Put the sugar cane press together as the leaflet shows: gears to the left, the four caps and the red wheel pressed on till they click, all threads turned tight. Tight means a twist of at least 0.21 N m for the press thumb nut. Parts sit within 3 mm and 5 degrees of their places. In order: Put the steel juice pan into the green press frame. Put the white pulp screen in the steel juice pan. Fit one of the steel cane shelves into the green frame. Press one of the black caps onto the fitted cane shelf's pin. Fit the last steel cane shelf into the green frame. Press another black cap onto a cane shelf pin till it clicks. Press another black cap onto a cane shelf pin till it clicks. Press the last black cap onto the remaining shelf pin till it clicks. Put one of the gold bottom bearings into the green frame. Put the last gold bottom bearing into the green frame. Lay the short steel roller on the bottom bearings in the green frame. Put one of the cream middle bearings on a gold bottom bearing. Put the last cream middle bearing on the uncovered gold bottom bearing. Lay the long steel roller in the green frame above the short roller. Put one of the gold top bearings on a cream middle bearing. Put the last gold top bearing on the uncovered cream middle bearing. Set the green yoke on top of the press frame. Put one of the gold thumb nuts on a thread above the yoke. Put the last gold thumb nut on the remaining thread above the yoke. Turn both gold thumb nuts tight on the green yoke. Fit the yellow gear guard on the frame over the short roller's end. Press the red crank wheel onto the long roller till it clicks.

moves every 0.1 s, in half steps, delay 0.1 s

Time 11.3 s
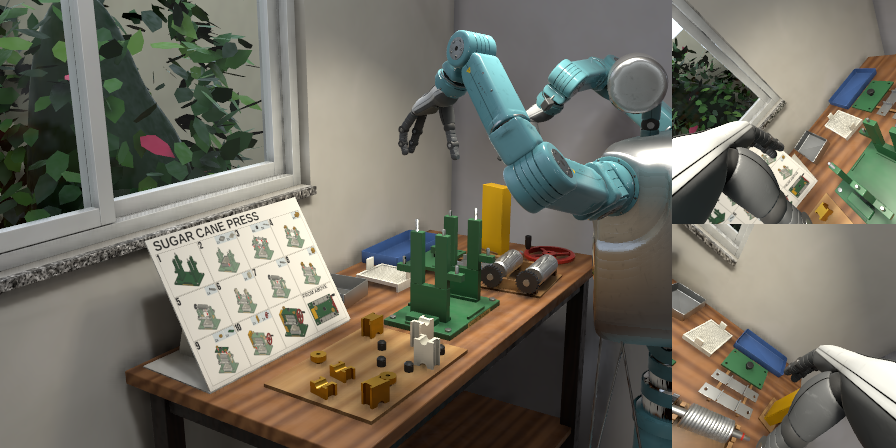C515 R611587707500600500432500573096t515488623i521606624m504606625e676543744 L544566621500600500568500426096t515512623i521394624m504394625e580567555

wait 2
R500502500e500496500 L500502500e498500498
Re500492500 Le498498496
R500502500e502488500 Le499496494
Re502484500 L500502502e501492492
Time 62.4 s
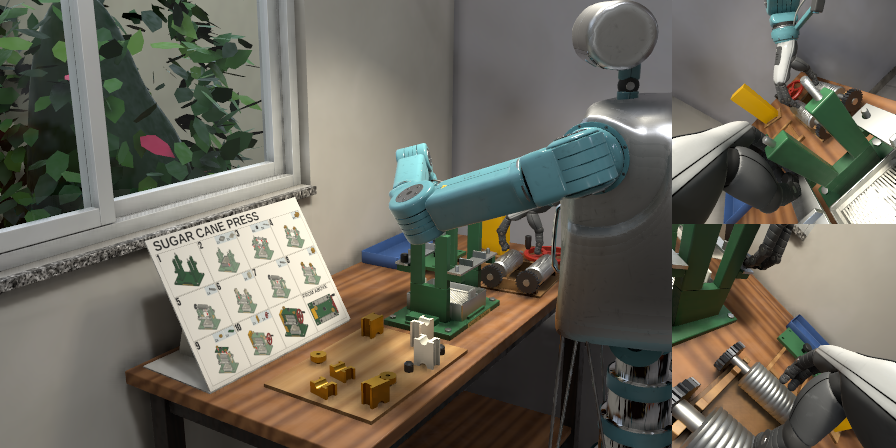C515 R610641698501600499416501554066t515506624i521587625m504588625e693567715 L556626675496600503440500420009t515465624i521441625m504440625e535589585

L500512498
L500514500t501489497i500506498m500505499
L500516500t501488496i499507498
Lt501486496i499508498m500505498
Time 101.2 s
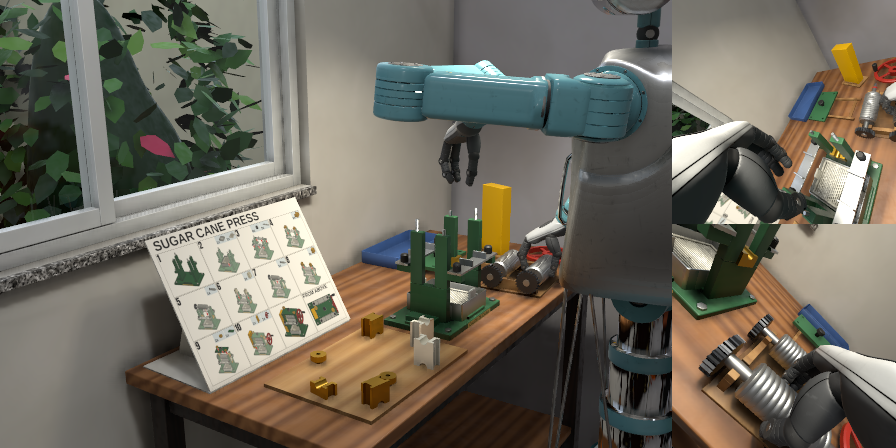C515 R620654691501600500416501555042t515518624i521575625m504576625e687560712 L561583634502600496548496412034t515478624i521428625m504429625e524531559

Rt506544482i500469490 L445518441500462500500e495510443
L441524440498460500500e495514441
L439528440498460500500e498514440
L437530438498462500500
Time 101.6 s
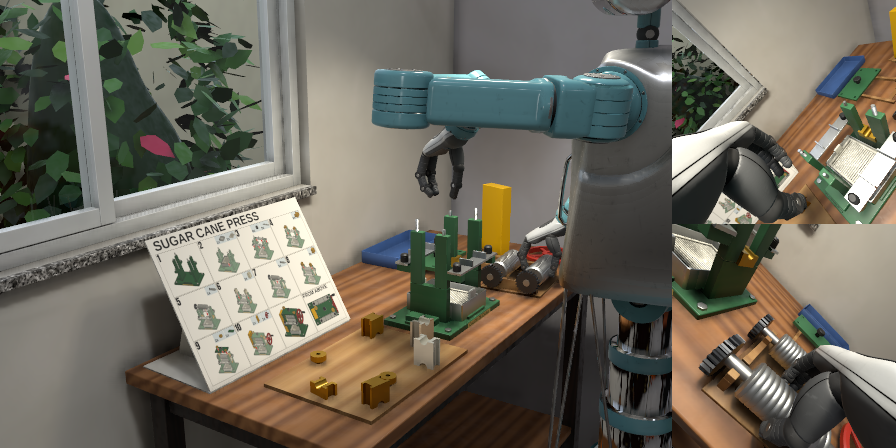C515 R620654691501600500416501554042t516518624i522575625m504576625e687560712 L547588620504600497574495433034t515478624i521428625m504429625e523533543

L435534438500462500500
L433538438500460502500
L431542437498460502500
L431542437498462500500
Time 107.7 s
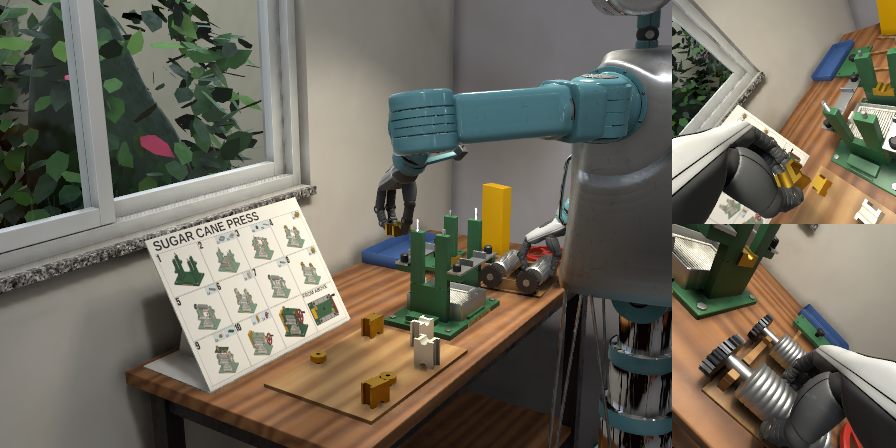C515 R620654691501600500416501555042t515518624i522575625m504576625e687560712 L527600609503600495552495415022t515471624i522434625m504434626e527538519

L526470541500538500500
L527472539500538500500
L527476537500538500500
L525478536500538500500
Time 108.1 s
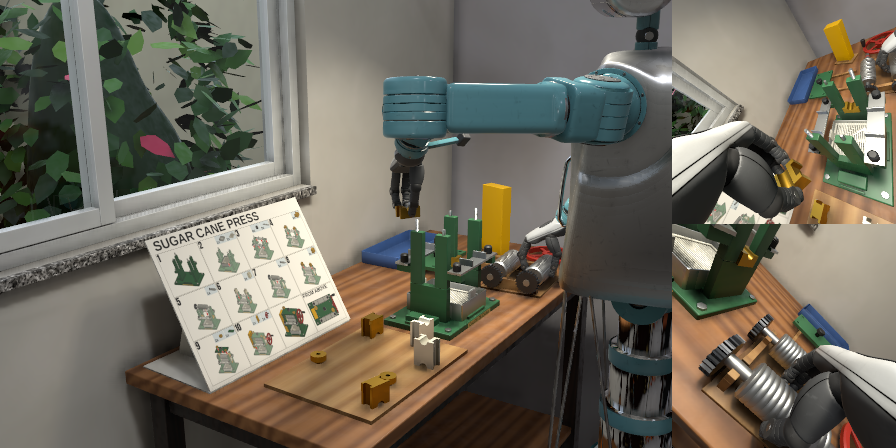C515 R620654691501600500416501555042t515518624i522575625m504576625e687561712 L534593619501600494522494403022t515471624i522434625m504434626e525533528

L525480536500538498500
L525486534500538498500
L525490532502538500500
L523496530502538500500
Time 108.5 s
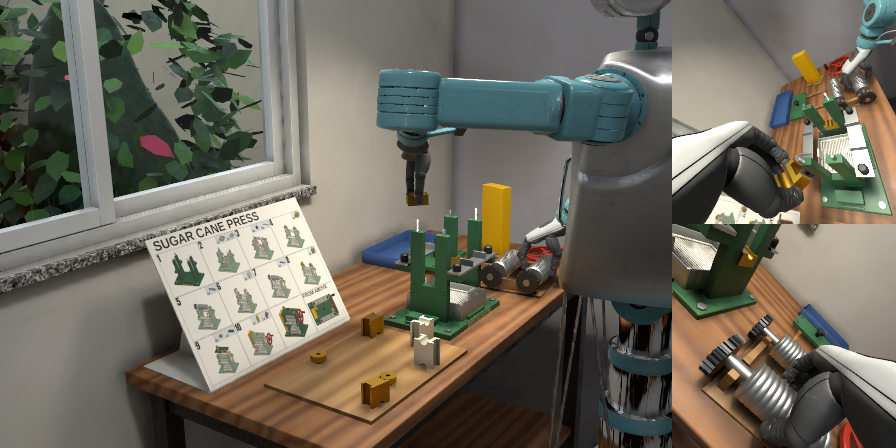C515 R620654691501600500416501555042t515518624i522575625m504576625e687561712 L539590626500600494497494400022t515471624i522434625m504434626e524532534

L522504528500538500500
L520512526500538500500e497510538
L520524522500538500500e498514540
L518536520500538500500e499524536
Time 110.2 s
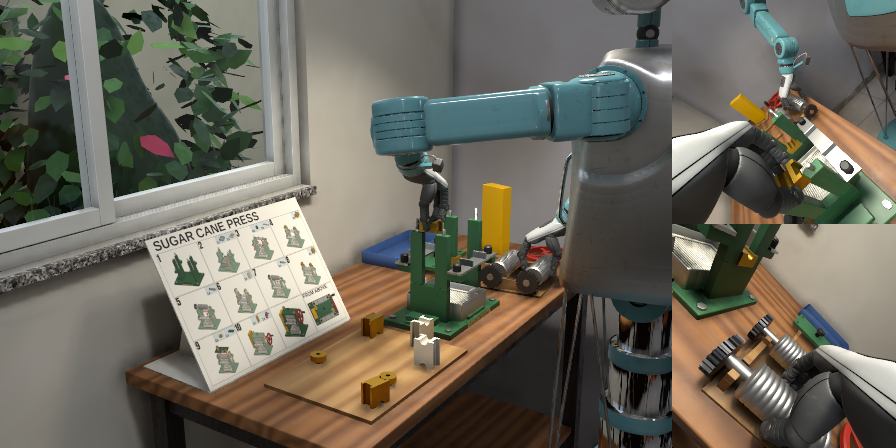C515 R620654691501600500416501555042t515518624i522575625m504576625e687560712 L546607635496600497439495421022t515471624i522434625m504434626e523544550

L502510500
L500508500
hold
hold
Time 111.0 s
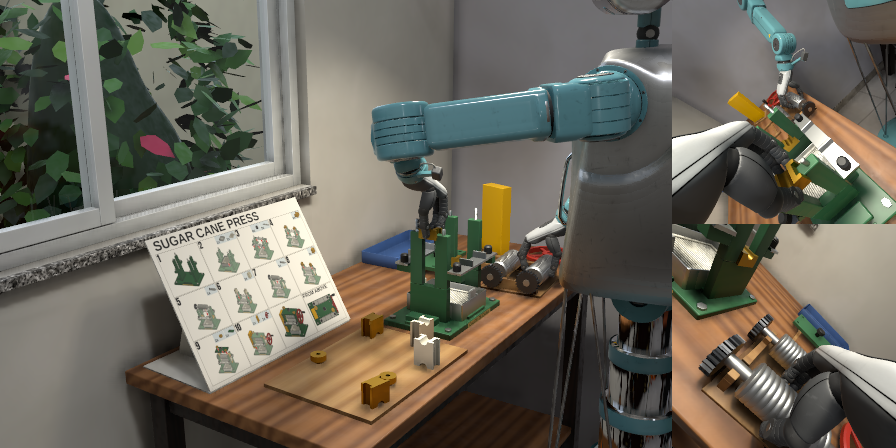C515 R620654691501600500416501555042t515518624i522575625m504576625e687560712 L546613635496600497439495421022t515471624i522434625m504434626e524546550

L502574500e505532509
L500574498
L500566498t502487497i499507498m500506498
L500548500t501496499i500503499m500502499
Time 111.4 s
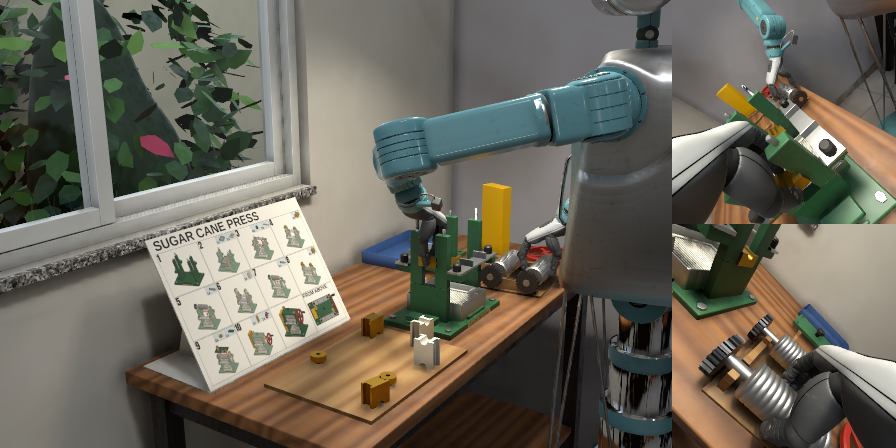C515 R620654691501600500416501555042t515518624i522575625m504576625e687560712 L546630635496600497439495421022t515471624i521434625m504434626e525556553

L500528500t500501500i500499500m500499500
L500512500t500501500i500499500
Lt500501500i500498500m500498500
Lt500502500i500498500m500497500
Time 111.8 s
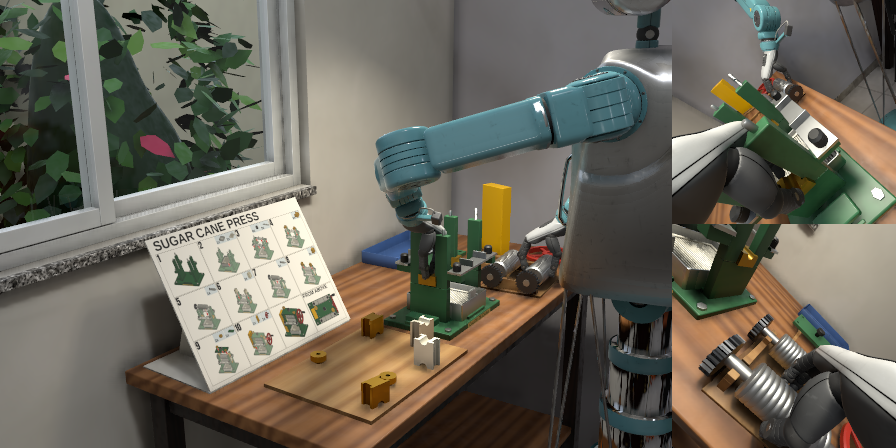C515 R620654691501600500416501555042t515518624i522575625m504576625e687560712 L546633636496600497439495421025t515472624i521433625m504433626e526558554

Lt500506500i500495500m500495500
Li500497500
Lm500498500
R500496500 L500496498
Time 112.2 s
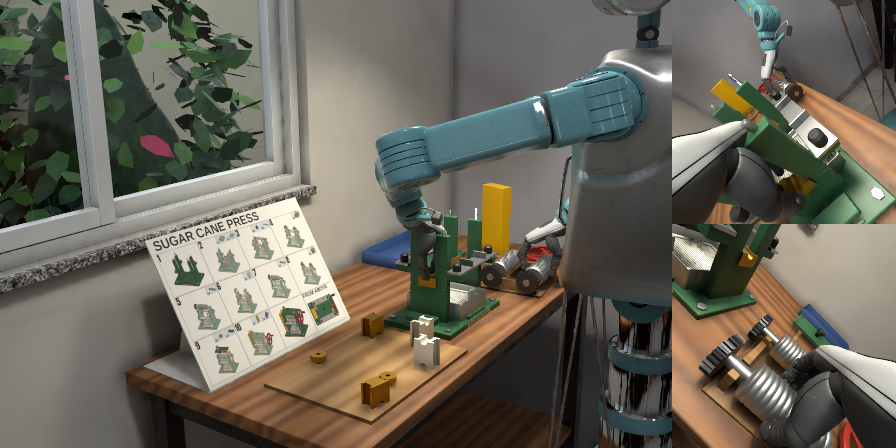C515 R620654691501600500416501555042t515518624i522575625m504576625e687560712 L546633636496600497439495421034t515478624i521429625m504428626e526558554

R500472500 L500472498
R498442500 L500442500t500502500i500498500m500498500
R490410501t505544483m501482494 L502414502e489450491
R480386504502500504500 L502398500e489440489
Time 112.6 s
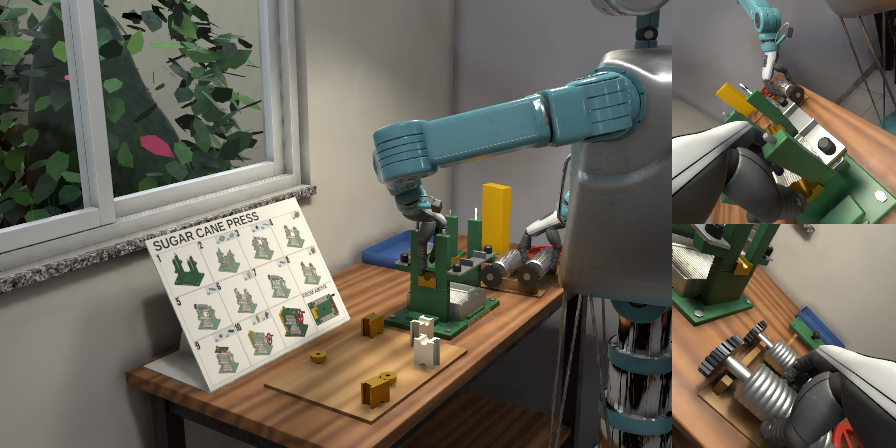C515 R620647691501600500416501555042t515518624i522575625m504576625e689558712 L546625636496600497439495421037t515479624i521428625m504427626e525555552

R461384510t505543483i498470490m501483494 L501398490
R445394513502502504500t504542484 L498408476
R433402512504502504500 L494432453
R425408507e452470518 L492462433
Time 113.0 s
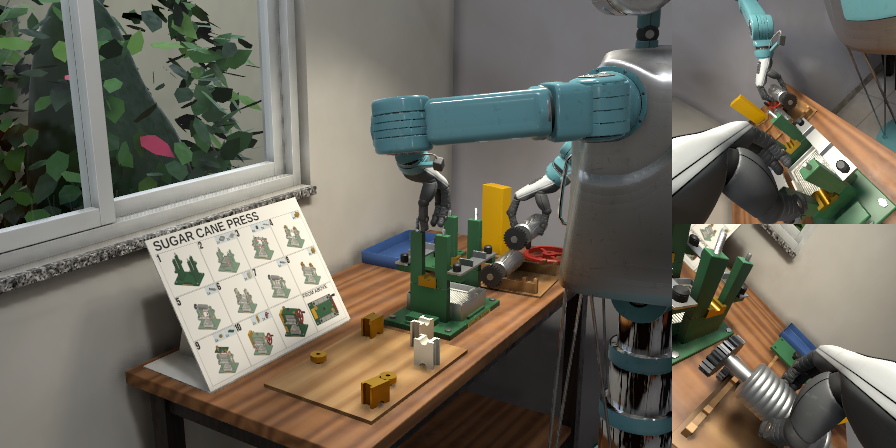C515 R611625693499600501417498555042t516518624i521575625m505575625e692549713 L546604632496600497439495421038t515480624i521427625m504426626e523543548

R420412501502500504500e432472514 L488494413
R418414492504502504500e426474513 L485522400498500498500
R419418481504502504500e417476508 L485544398
R420420471504502504500e409472504 L487558402
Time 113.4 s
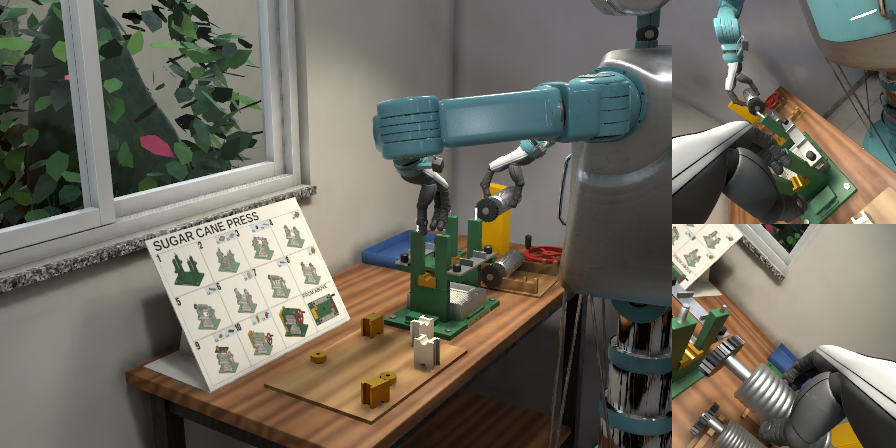C515 R594608693496600503417495556042t516518624i521575625m505575625e679544716 L543605613497600497439495421039t515480624i521427625m504426626e524542530

R422426457503502506500e402470497 L488570411498498500500
R423434443e395474488 L488578417
R428446429504502504500e389480480 L489584423
R433456420503502506500e387484467 L488588431
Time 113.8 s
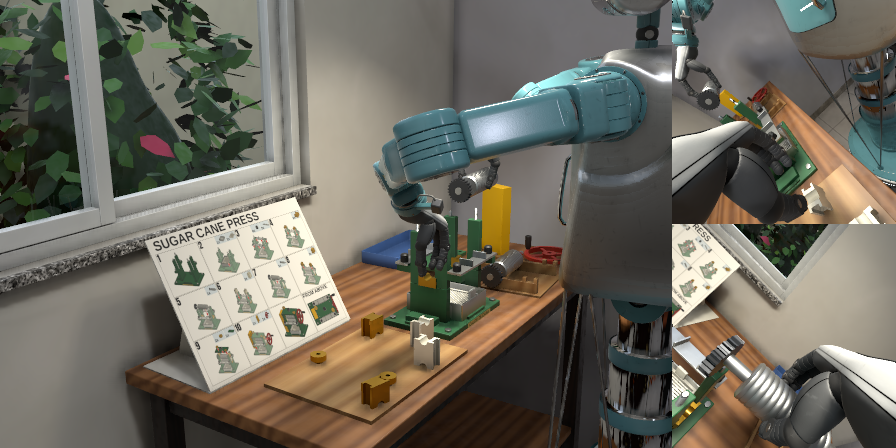C515 R577594683494600505418492557042t516518624i521575625m505575625e658539716 L540620594497600496440495420039t515480624i521427625m504426626e530546513

R440472410503502506500e387492458 L491586441
R443486404e390500448 L492576451
R447506403504502504500e393510438 L495556467
R450522407503502506500e406520433 L498534482
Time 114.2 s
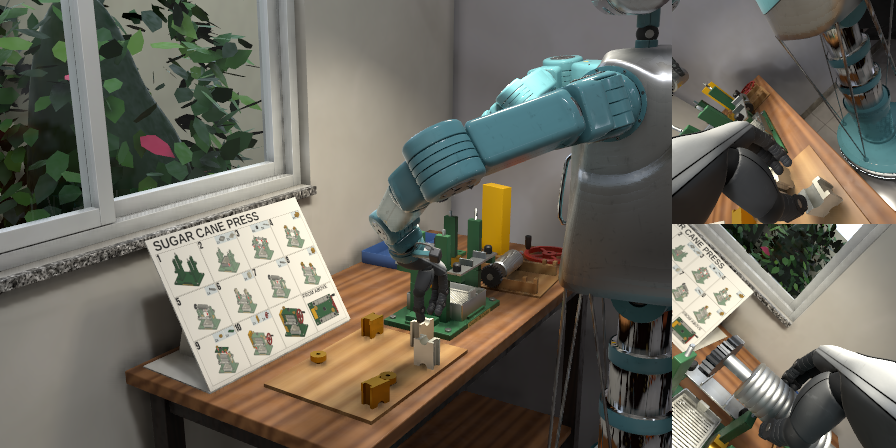C515 R564591664491599507419488558042t516518624i521575625m505575625e634538707 L538638582497600496440495420039t515480624i521427625m504426626e534550508

R461538424e427532437 L501514492
R473546445502500504500e450536449 L500502498
R488556473502500504500e475536470
R497564492e493534487
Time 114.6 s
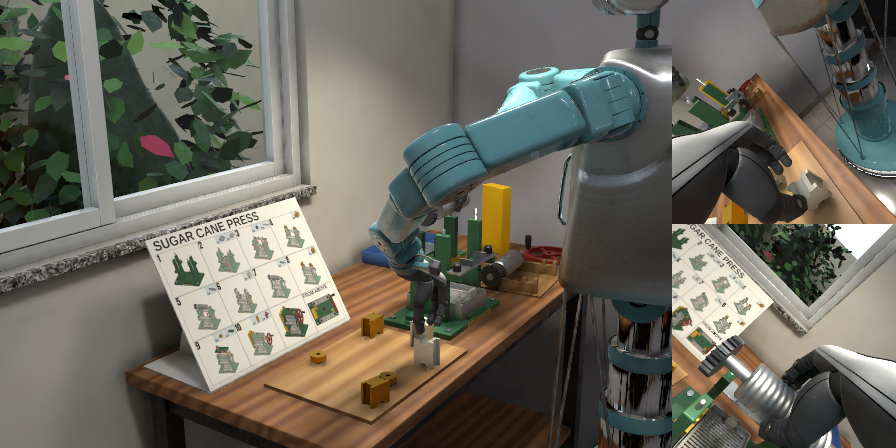C515 R556603648487599510421484559042t516518624i521575625m505575625e616546693 L538641581497600496440495420039t515480624i521427625m504426626e534552508

R502574502e501544490
R504578500e503546490
R502578500e501544486
R502574500e501542486
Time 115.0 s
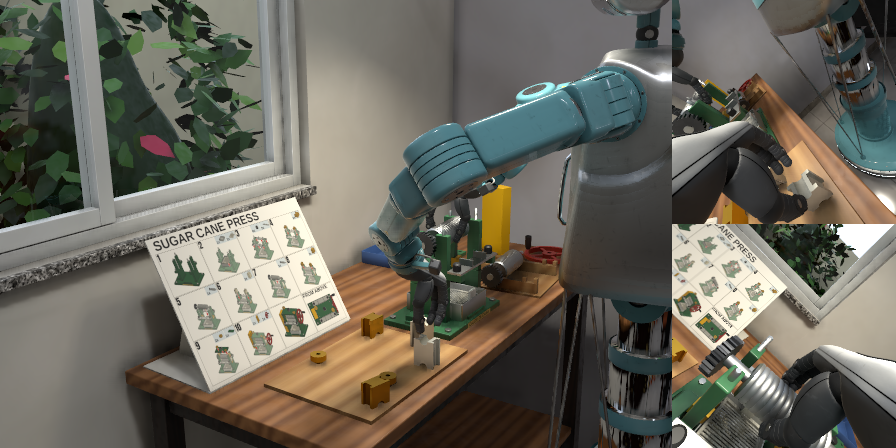C515 R555621649487599510421484559042t516518624i521575625m505575625e616556690 L538641581497600496440495420039t515480624i521427625m504426626e534552508

R502556500e501532488
R502534500e501520492
R502510498e500508496
Re500502498
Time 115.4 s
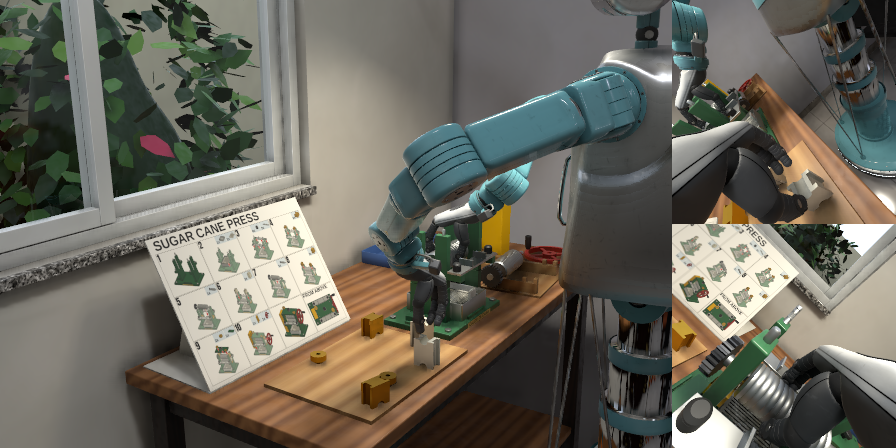C515 R556631649487599510421484558042t516517624i521575625m505575625e617561689 L538641581497600496440495420039t515480624i521427625m504426626e534552508

hold
R500492500
R500494500 L502504498
R502500502498500502500 L502524498
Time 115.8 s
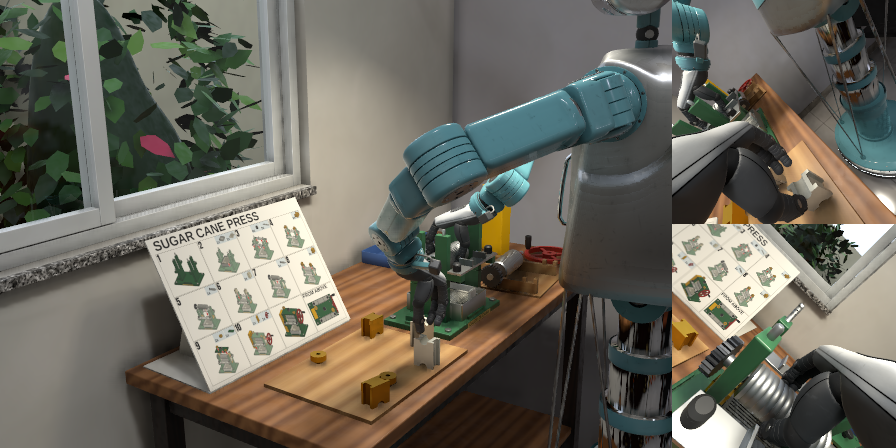C515 R556631649487599510420484558042t516517624i521575625m505575625e617562689 L538641581497600496440495420039t515480624i521427625m504426626e534552508

R502514504496500504500t502534490i499478494m500488496 L502546500t500497500i500502500m500504499
R502518504t500512498i500492499m500496499 L502550500t500495500i500507500m500506499
R502512502t500499500i500501500m500501500 L500540500t500495500i500509500m500505500
Rt500499500i500502500m500502500 L500522498t500495500i500504500m500504500
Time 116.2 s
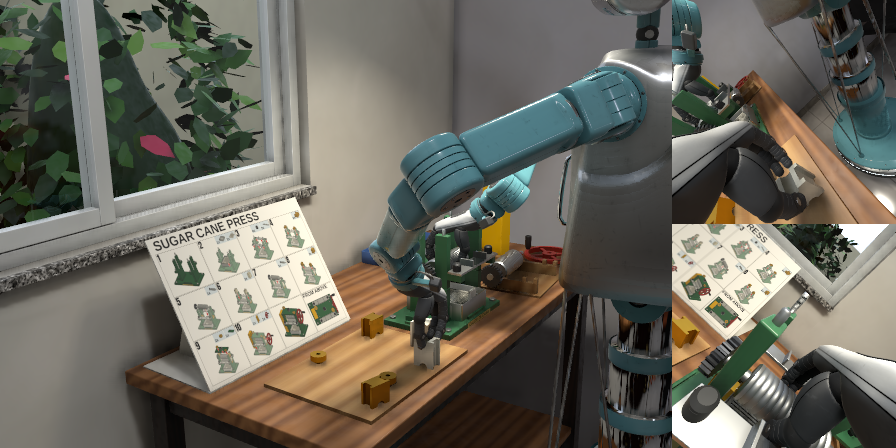C515 R556634649485599508421483559044t516516625i521575625m505574625e618564689 L538649581497600496440495420031t515477624i521431625m504430625e534556510

R502504498t500499499i500503500m500504500 Lt500496500i500503500m500504500
Rt500498499i500503500m500505500 L500500500t500499500m500504500
Rt501495499i500504500m500508500 Lt501484495i499511497m500505498
Rt500495499i500502500m500510500 Lt504467487i499521492m500509496
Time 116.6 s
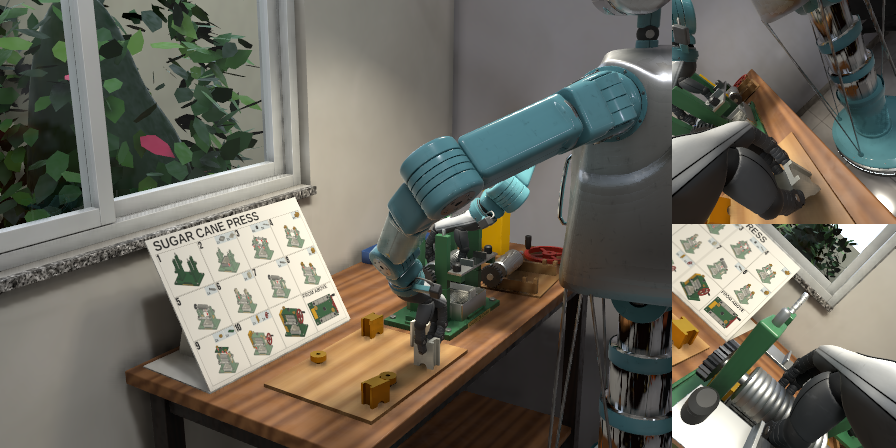C515 R555634649485599508421483559046t515515625i521578625m505574625e618564689 L538651581497600496440495420025t515474625i521434625m504434625e534557511

Rt500496499m499511500 Lt505459480i499526488m501512494
Ri500499500m499513500 Lt504464483i499525489m501512495
Rt500496499m499514500 Lt504464484i496524490m500513495
Rm499515499 Lt506467486i492520492
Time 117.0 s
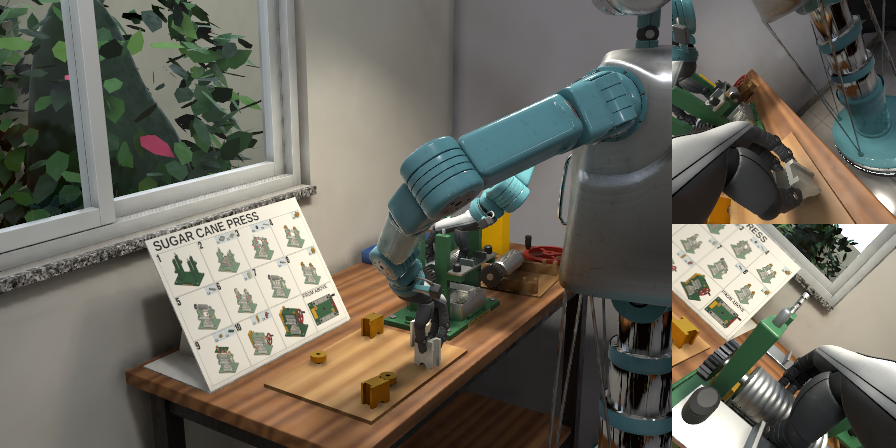C515 R555634649485599508421484559046t515516625i521579625m504575625e618564689 L538651581497600496440495420020t513471624i527438624m505433625e534557511

Rm499516499 Lt506472489i495518494m500512496
Rt501494499m499517499 Lt506476492i499516495m501509497
Rm499518500 Lt504480494i500514496m501506498
Rt501493499m499519500 Lt503484496i498511497m500505499
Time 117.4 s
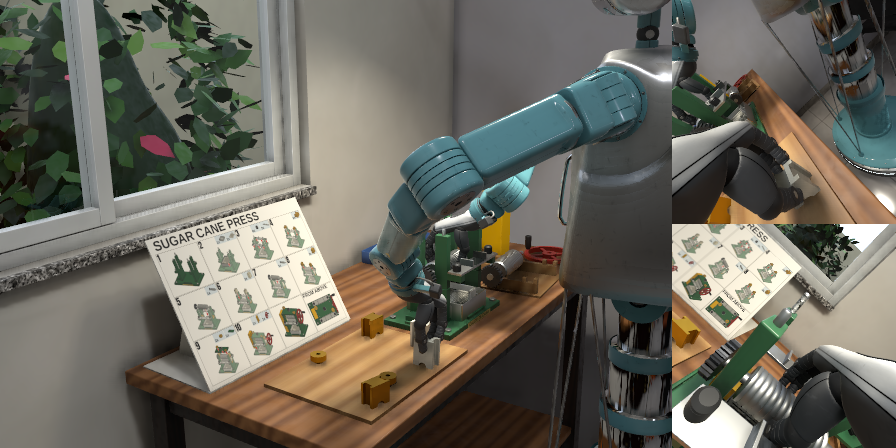C515 R556634649486599507421484559045t515518625i521579625m504576625e618564689 L538651581497600496440495420021t515471624i522436625m504435625e534557511

Rt501492499 Lt502488497i499509497m500504499
Rt501491498m499520499 Lt502489497i499508498m500503499
Rm499521499 Lt502490498i499507498
Rt502490498m499522499
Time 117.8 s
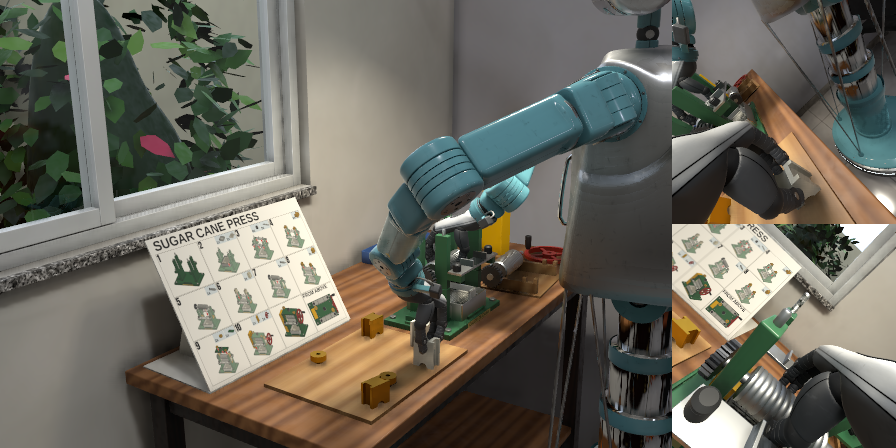C515 R556634649486599507421484559044t515518624i521579625m504576625e618564689 L538651581497600496440495420022t516472624i521435625m504435625e534557511

Rt502489498m499524499 Lt502486496i499510497m500504498
Rm499525499 Lt502485496
Rt502488498m499526499 Lt501484496i500512497m501505499
Rt502487498m499527499 Lt501482495i500513496
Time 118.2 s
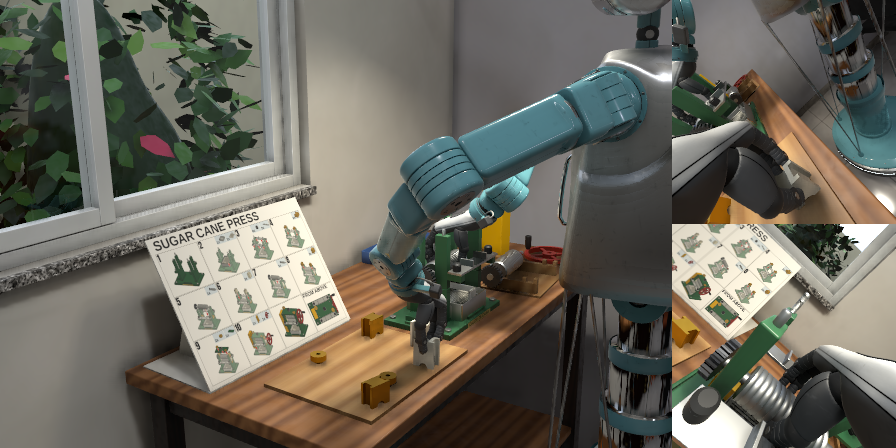C515 R555634649486599507421484559044t515518625i521579625m504576625e618564689 L538651581497600496440495420022t516472624i521435625m504435625e534557511

Rm499528499 Lt501481494m501506498
Rt501497499i500496500m500507501 Lt502483495m500505498
Rt501507498i500491499m500499500 Lt502485496i499511497
Rt502518496i500486498m500495499 Lt502486496i499510497m500504498
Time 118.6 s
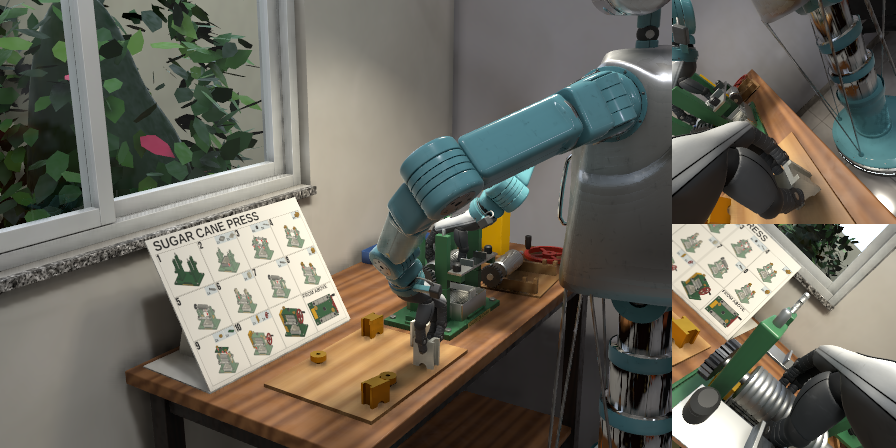C515 R556634649486599508421484559044t515518625i521577625m504576625e618564689 L538651581497600496440495420022t515472624i521436625m504435625e534557511

Rt501516496i500490498m500496498 Lm500504499
Rt501510498i500495499m500498499 Lt501487497i500509498
Rt501506499i500497500m500499499 Li500510497
Rt501503499i500499500m500500499
Rt500502499i500499500m500501499 Lt501488497i499509498m500503499
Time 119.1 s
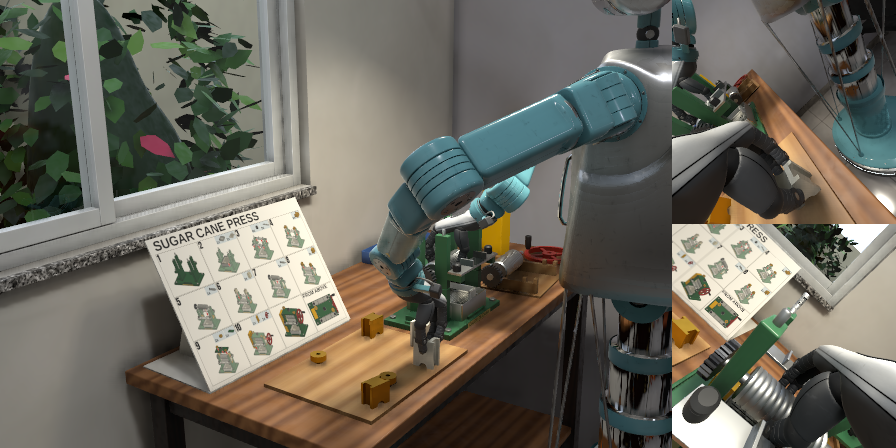C515 R556634649485599508421484559044t515517625i521576625m505575626e618564689 L538651581497600496440495420022t515473624i521436625m504435625e534557511

Rt500500499i500500499 Lt501489497i499507498
Ri500501500 Lm500502499
R502504500t500499500m500502500 Lt501491498i500506498
Lt501490498i500507498
Rt500498500 Lt501488497i500508498m500503499
Lt501485496i499510497m500504499
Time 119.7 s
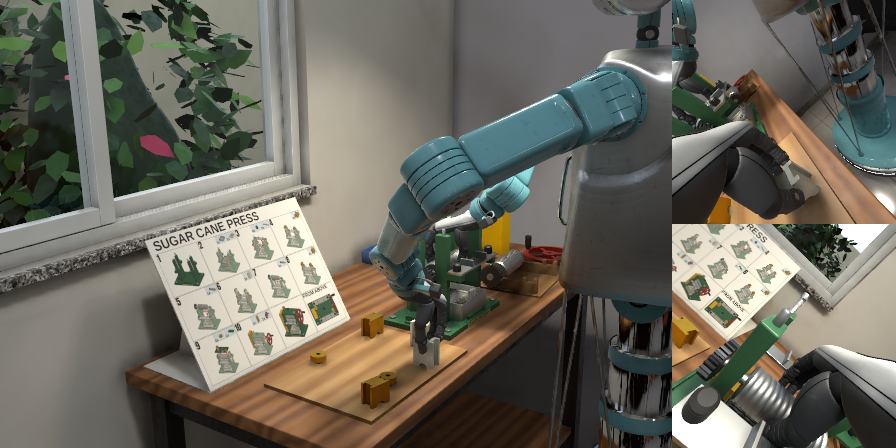C515 R556634649485599508421484559045t515516625i521578625m505575626e618564689 L538651581497600496440495420023t515473624i521436625m504435625e534557511

Rm499503500
hold
Lt501486497
Rt501498499
hold
Lt501488497i500508498m500503499
Lt501490497i500507498
Lm500502499
Lt501491498i500506498
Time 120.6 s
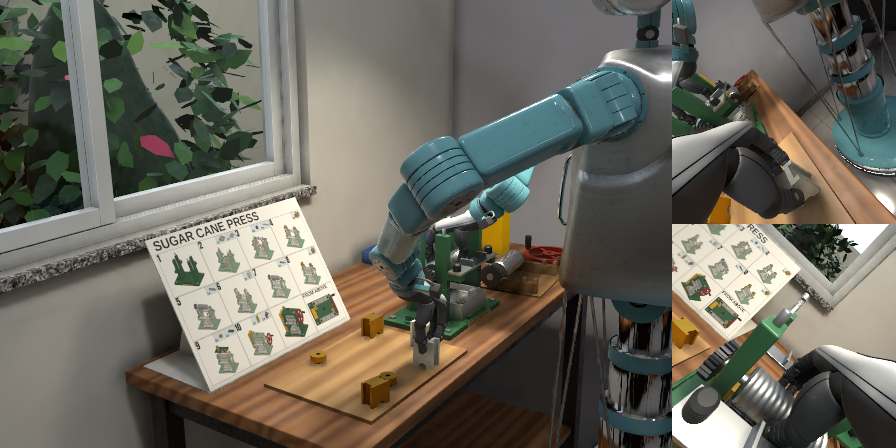C515 R555634649485599508421483559045t515516625i521578625m504575626e618564689 L538651581497600496440495420022t515473625i521436625m504435625e534557511

Lt501489498i499507498
Lt502484496i499510497m501504499
Lt502482495i499512497m501505499
Lt502483495
Lt502485496i500511497
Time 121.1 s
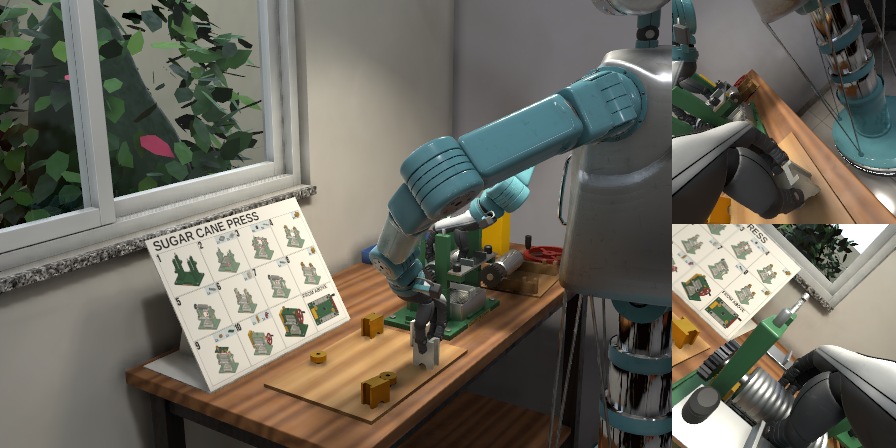C515 R555634649485599508421483559045t515516625i521578625m504575626e618564689 L538651581497600496440495420022t515472624i521436625m504435625e534557511

Lt501487496i500509497m500504498
R502486500t500499500m500502500e496486504 L500482500t501489498i500508498m500503499
R502458500t500499500m500501500e495470510 L502452502t501491498i499506498m500502499
R508424501i500501500m500501500e500458518 L507424515
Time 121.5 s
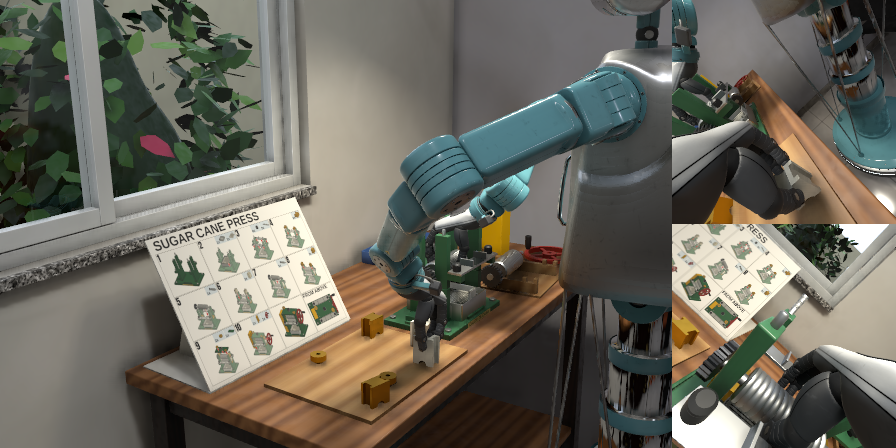C515 R555632649485599508421484559047t515514625i521578625m504576626e618563689 L538648581497600496440495420023t515473625i521436626m504435625e534556511

R520408506500500498500t500497500i500504500m500503500e508448527 L511406529
R539410514498498496500t500493500i500509500m500508500e519444538 L514402547t501491498
R558420525499498494500t500491500i500511500m500511500e536446547 L515406560t501490497i500507498e482472518
R575440541497498494500i500506500e555458555 L518410568t501488497i500508498m500503499e479472536
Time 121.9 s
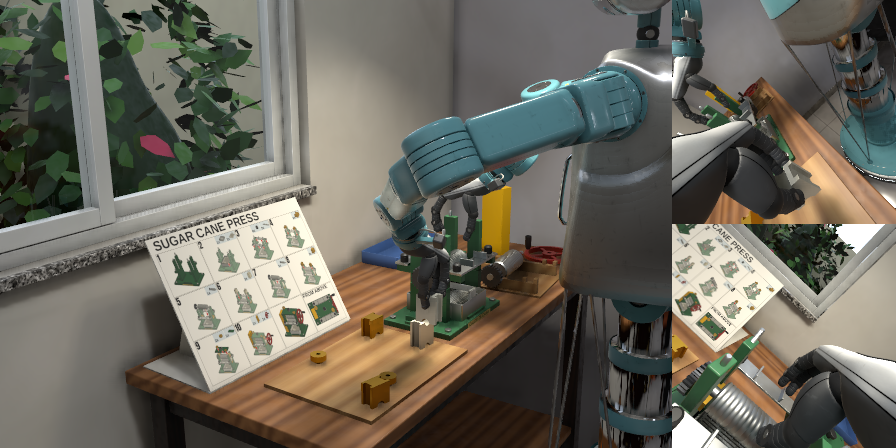C515 R562613651487599507420485558057t515510625i521584626m504581626e620553695 L541629589496600496440495420023t515473625i521436625m504435625e533549509

R583462554497498494500t500497500e577466561 L517414574
R582492568497498494500i500499500e595478561 L517420580t502485496i500510497m500504498
R573516579497498492500e607488556 L516424584t502484496i499511497m500505498
R561534584497498492500e610496546 L516428586
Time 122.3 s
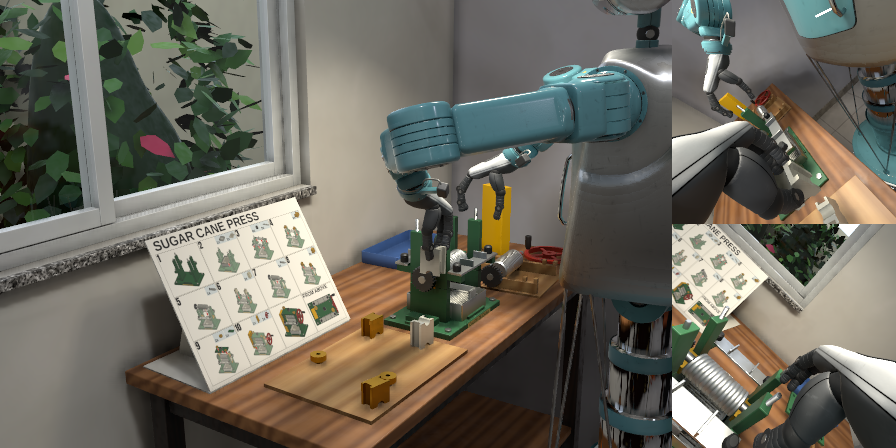C515 R579607663490599505419489557067t515506625i521588626m504587626e636545708 L544610605497600496440495420022t515473624i522436625m504435625e528544519

R550548585497498494500e607504534 L518432590i499511497
R542558584499498494500e598510523 L520438592
R539566582499498494500e585514512 L519442594t501486496i500510497m500504499
R537570578496498496500e572512505 L523448599
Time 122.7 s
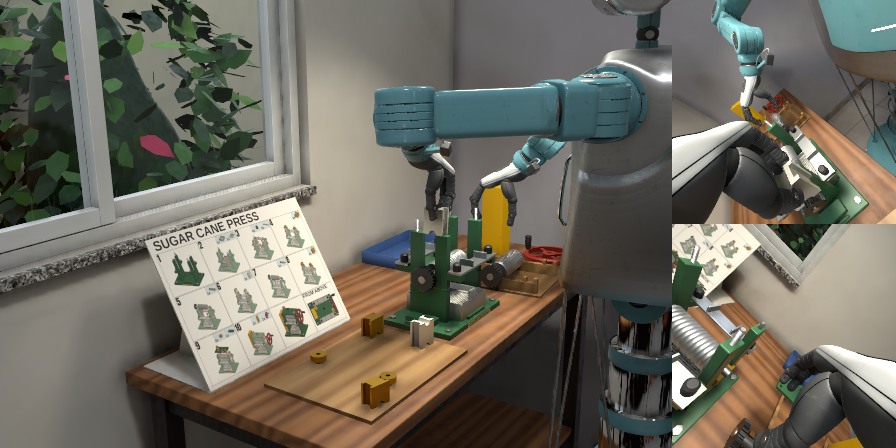C515 R589618682495600503417495556066t515506625i521587626m504587626e659546716 L548596624497600496440494420022t515472624i521436626m504435625e523538536

R535574576496498496500 L527454601t501488497i500509497
R536574570498498496500 L533464601m500504499
R537570562498498496500 L539474602t501489498i499508498m500503499
R532556547 L545496597
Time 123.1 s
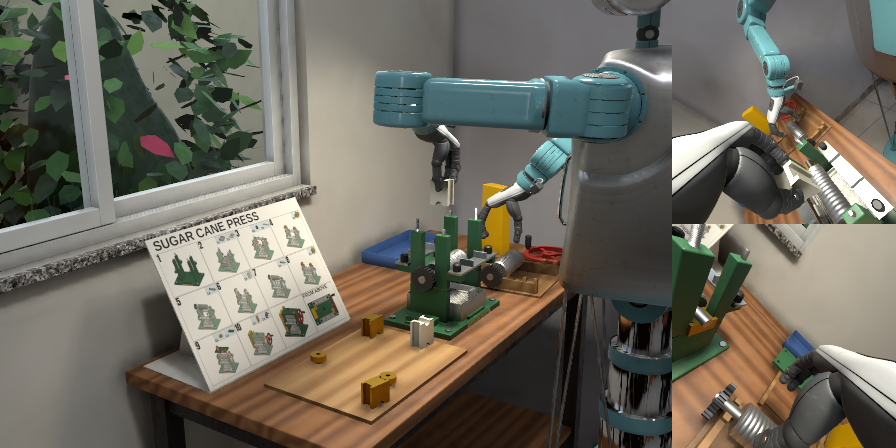C515 R597634697499600501416499554066t515506625i521587626m504587626e672549716 L555587646497600495440494420022t515473624i522436625m504435625e524534558

R521536532 L552518589e532502593
R510518517500500500500 L552538571t502490498i500507498
L546552548t501492498i500506498m500502499
R500502500 L530556525t501494498i500505498
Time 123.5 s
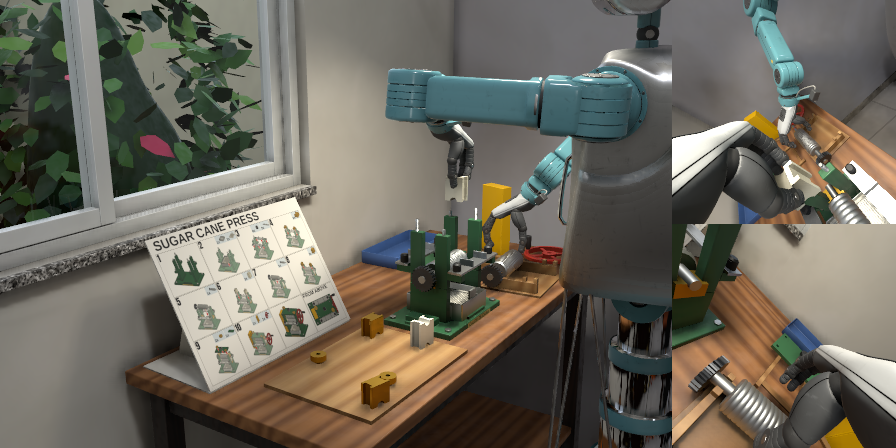C515 R602641703500600500416500554066t515506625i521587626m504587626e677551716 L566592664497600495440494420023t515473625i521436626m504435625e531535578

L513544507t501495499i500504499m500501500
L502528500t501493499i500505499
Lt501488497i500507498m500503499
Lt502483496i499511497m500505498
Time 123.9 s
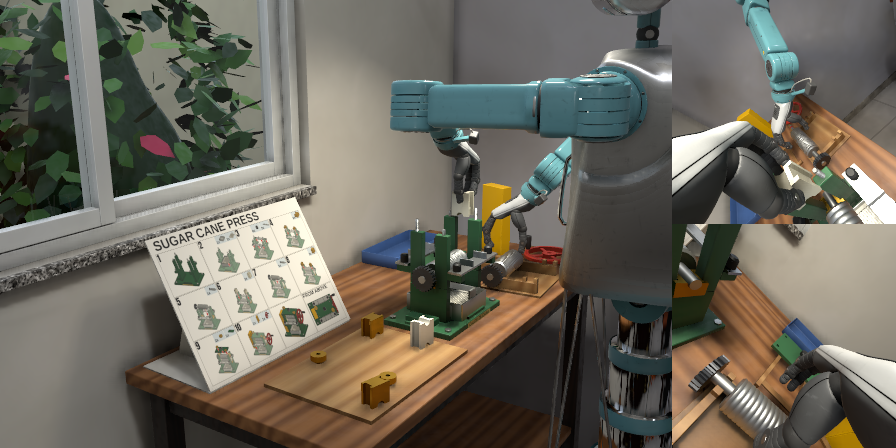C515 R602641703500600500416500554066t515506625i521587626m504587626e677551715 L569600666497600496440495420023t515473625i522435626m504434626e533540582

Lt501486496i499510497
Lt501488497i499509498m500504499
L500500500502498500500t501490498i500508498m500503499
L502502500506498499500
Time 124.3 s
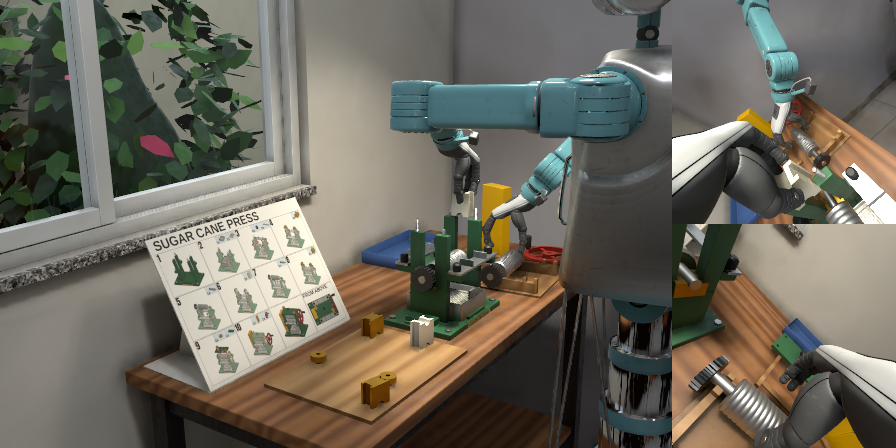C515 R602641703500600500416500554066t515506625i521587626m504587626e677551716 L569600666497600496440495420022t515472624i521435626m504435625e533540582

L502504500506500499500t501491498i500507498
L500508498t501493498i499506498m500502499
L500510500t501494499i499505499
L500510500t501495499i499504499m500501500
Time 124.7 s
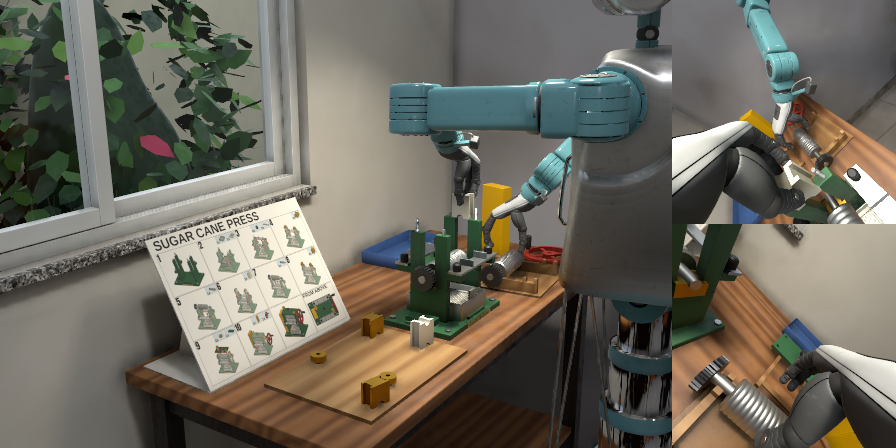C515 R601641703500600500416500554066t515506625i521587626m504587626e677551715 L569601666498600499441498420023t515473625i521436625m504435625e532541581

L500508500t501491498i500505498m500502499
Lt501490498i500506498
Lt501491498
Lt501488497i500508498m500503499
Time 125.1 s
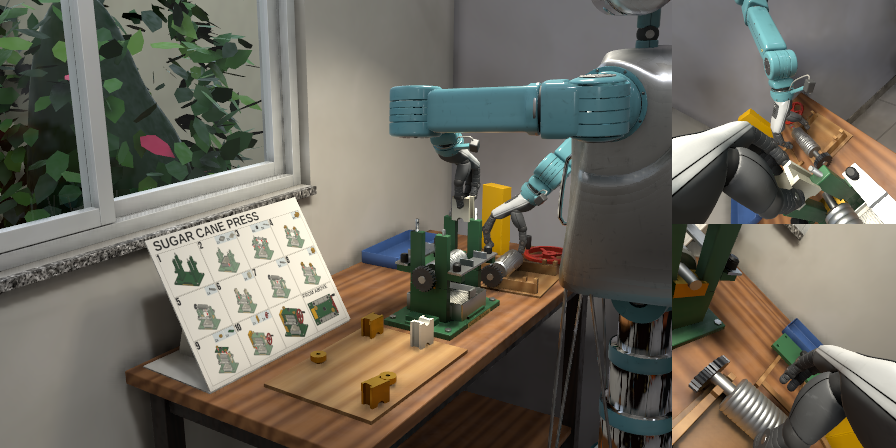C515 R601641703500600500416500554066t515506625i521587626m504587626e677551716 L569602666498600499441498420023t515473625i521436625m504435625e532542581

Lt501485496i499510497m500504499
R500510498 L500512500
R500528498500500498500 L500532500
R500542498e478518498 L500554500e506524505
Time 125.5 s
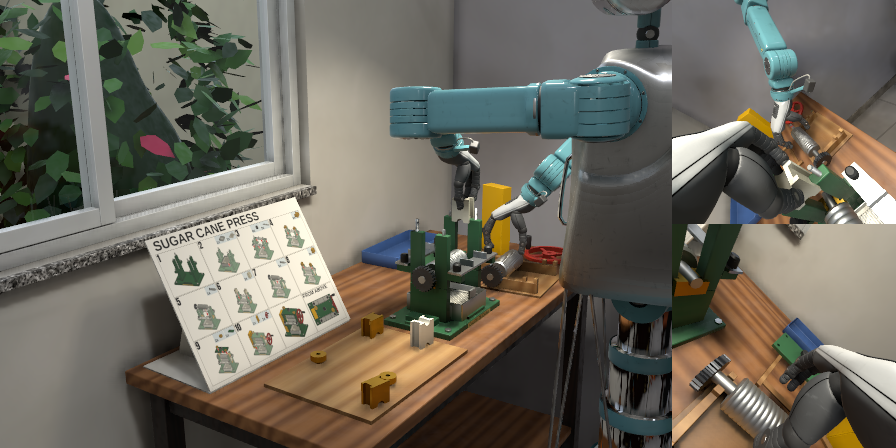C515 R602643703500600500416500554066t515506625i521587626m504587626e677552715 L569604666497600499441498420022t515473624i521436625m504435625e532542581

R500548500t500497500m500499500 L500568500e507532507
R500542500t500503500i500495500m500494500 L500570500e508538505
R500534498t500509500i500489500m500488500 L500566500t501488497i500509498e510538505
R500520500t500508500i500489500m500488500 L500550500t501494499i500504499m500502499e508528503
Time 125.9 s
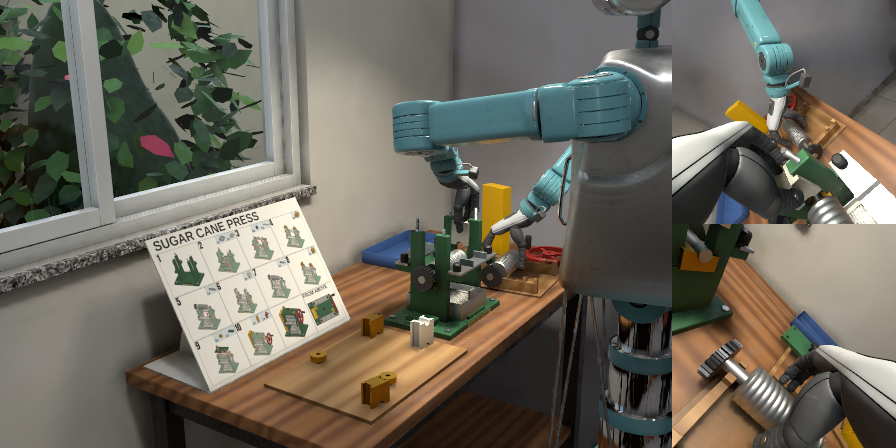C515 R602652703501600500416501554063t515506625i521585626m504584626e673556715 L569619666498600499440498420022t515473624i521436625m504435625e534549582

R500508500t500508500i500488500m500488500 L500532500t501500500i499500500m500499500
Rt500508499i500494499m500500499 L500516500t500501500i500499500
Rt500509499i500500499m500501499 L500506500t500501500i500498500m500498500
Ri500491498m500493498 Lt500502500i500498500m500498500
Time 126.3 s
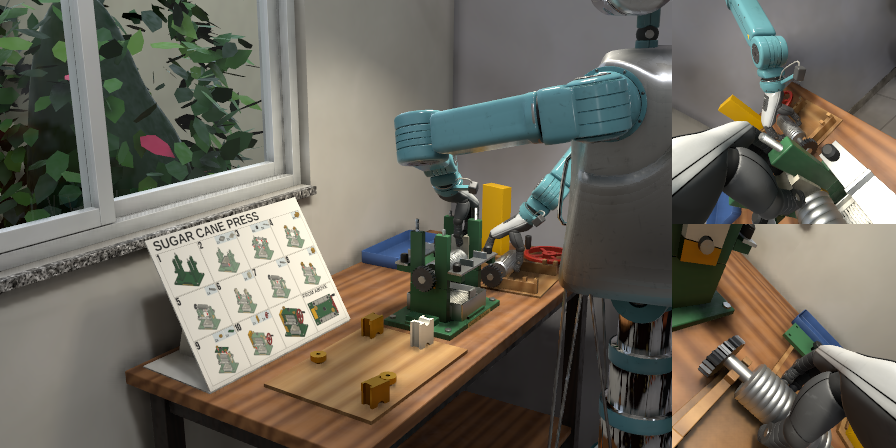C515 R601654703500600500416500554046t515515625i521576626m504576626e672558714 L569625666498600499440498420025t515474625i521434626m504434625e535554583

Rt502524494i499478495m500485496 Lt500503500i500497500m500496500
Rt504541486i499466490m500479494 Lt500504500i500496500m500496500
Rt505545482i499465488m501479493 Lt500502500
Rt505547481i499465487m501478493
